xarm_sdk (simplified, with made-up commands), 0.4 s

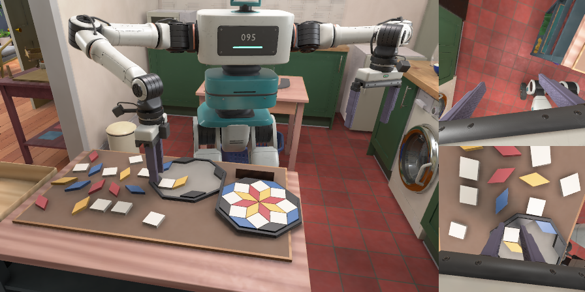R 432 -304 56, 0 0 -100, -97 25 0, 38. L 350 360 166, 0 0 -100, 20 -98 0, 128. Base. Camera 1180 -199 545, -88 9 -48, 10 100 1
right.set_servo_cartesian([432.4, -303.5, 55.7, -179.9, 0.1, -104.2])
right.set_gripper_position(249)
left.set_servo_cartesian([350.0, 360.1, 166.2, 179.7, 0.0, 11.5])
left.set_gripper_position(850)
base.move(0.0, 0.0, 0.0)

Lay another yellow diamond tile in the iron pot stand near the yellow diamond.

right.set_servo_cartesian([418.0, -401.6, 58.2, -180.0, -0.1, -101.3])
left.set_servo_cartesian([350.2, 359.8, 166.4, 179.8, 0.0, 11.5])
base.move(-0.2, 0.0, 0.0)
